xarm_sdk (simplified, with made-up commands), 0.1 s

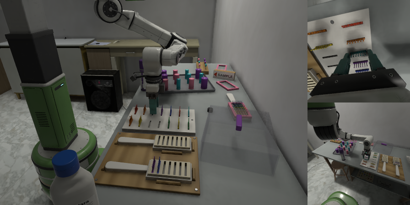R 558 -192 884, 0 0 -100, 0 100 0, 54. Base. Camera 690 -987 1314, -15 88 -45, 99 15 -3
arm.set_servo_cartesian([557.6, -192.0, 884.5, 179.8, -0.1, 180.0])
arm.set_gripper_position(485)
base.move(0.0, 0.0, 0.0)

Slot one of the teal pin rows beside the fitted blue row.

arm.set_servo_cartesian([557.5, -192.1, 884.5, 179.9, 0.0, 180.0])
arm.set_gripper_position(350)
